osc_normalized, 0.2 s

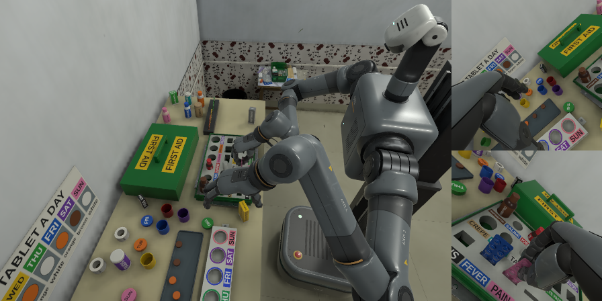R 480 74 84, 7 -1 -100, 97 24 6, 0, tips 16 39 123, 24 55 124, 6 53 125, -14 42 57. L 439 378 297, 0 0 -100, -100 0 0, 96, tips 17 13 122, 29 -106 123, 6 -107 125, -18 -107 121. Base. Camera 365 711 833, 19 -66 -73, -97 -25 -2

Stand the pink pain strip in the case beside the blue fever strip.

[0.000, 0.000, 0.000, 0.000, 0.000, 0.000, 0.98, 0.000, -0.012, 0.003, 0.000, 0.011, 0.002, 0.000, 0.007, 0.000, 0.000, 0.000, 0.000, 0.000, 0.000, 0.000, 0.000, 0.000, 0.000, -1.00, 0.000, 0.000, 0.000, 0.000, 0.000, 0.000, 0.000, 0.000, 0.000, 0.000, 0.000, 0.000, 0.000, 0.000, 0.000]
